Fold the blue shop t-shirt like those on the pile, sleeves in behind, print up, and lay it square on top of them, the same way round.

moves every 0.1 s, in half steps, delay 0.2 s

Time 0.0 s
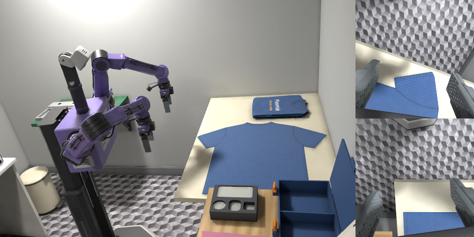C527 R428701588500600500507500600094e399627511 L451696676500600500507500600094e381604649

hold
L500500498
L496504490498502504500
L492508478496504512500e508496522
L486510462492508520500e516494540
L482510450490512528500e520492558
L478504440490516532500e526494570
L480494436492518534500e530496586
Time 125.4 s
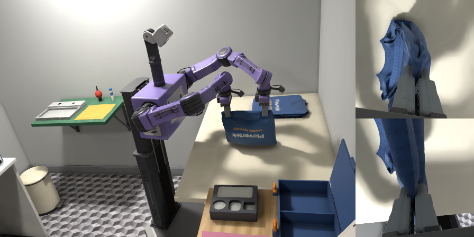C527 R532706648503600509471509405009e488645572 L579706634502599510471510405008e544643705

R504436518494500502500 L506436518494500502500
R502440516494500502500 L504438516494500502500
R502444516 L504444516
R502448516496500502500 L504448514496500502500
R502454514496500500500 L504454514496500500500
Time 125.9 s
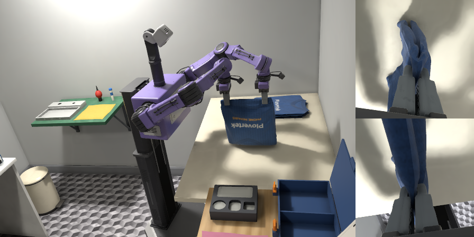C527 R533691652501600504471504404009e487637580 L581691638501600504471504404008e541637711

R502458512494500500500 L504458512496500500500
R502464510 L502464510496500500500e496496510
R502470510496500502500 L502468508
R500480506 L500480504
R500490502
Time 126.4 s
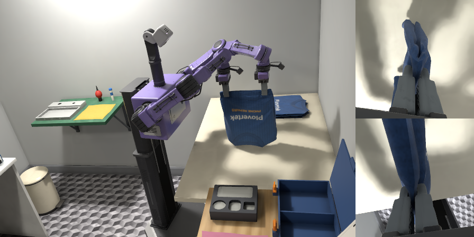C527 R534681656501600500471500404009e485632587 L582681642500600501471501404008e540634713

L500498500
hold
L500500500498500500500
hold
hold
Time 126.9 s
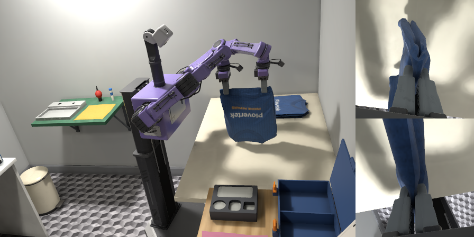C527 R534679656500600499471499404009e485631589 L582678642500600501471501404008e539633713

hold
hold
hold
hold
hold
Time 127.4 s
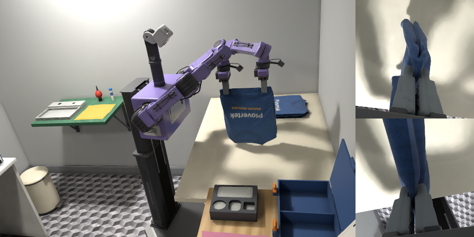C527 R534679656500600499471499404009e485631589 L582678642500600500471500404008e539634714

hold
hold
hold
hold
hold
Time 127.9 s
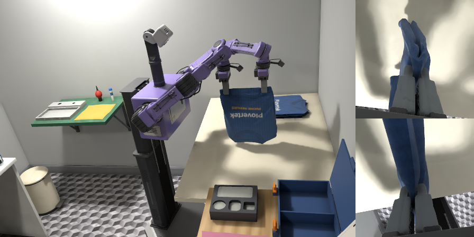C527 R534679656500600499471499404009e485631589 L582678642500600500471500404008e539634714

hold
hold
hold
hold
hold
hold
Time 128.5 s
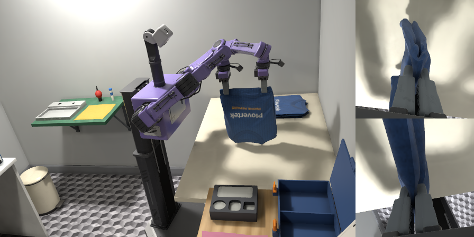C527 R534679656500600499471499404009e485631589 L582678642500600500471500404008e539634714

R496498492502496500500 L498498498500494500500
R492494482502490500500 L494496496500490500500
R488492472502488500500 L490494492500486500500
R484490466500486500500 L488492490500486500500
R482492462500484500500 L488490490500484500500
R480490460500482500500 L486488490500482500500
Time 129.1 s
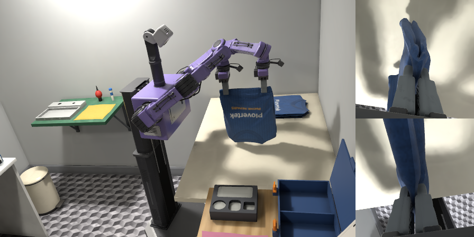C527 R533678654500600500476500403009e484630586 L581678642500600500476500403008e539633714

R480490456500480500500 L486488490500480500500
R478488452498478500500 L484488488500478500500
R478488448498476500500 L480488488500476500500
R476486444500476500500 L478486486500474500500
R476486442500474502500 L476486486500474498500
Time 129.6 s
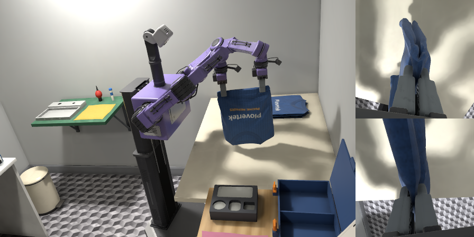C527 R529676646500600501488501401009e480629576 L578676640500600500488500401008e537630712

R476484438500474502500 L476486486500474500500
R478486436498472502500 L474486484500472500500
R478484436500472500500 L472484486500470500500
R478484436500470500500 L470484484500470500500
R480484434500470500500 L468484484500470500500
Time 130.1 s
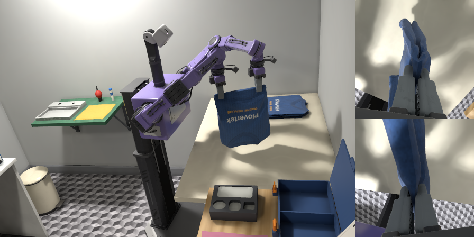C527 R524673631500600501510501400009e472628565 L573673636500600500510500400008e534626710

R480490434498470500500 L466488482500470500500e486484494
R482494434498470500500 L466494484500470500500
R482498436498470500500 L466498484500470500500
R484500436500470502500 L466500484500470500500
R486500438500470500500 L464500482500470500500
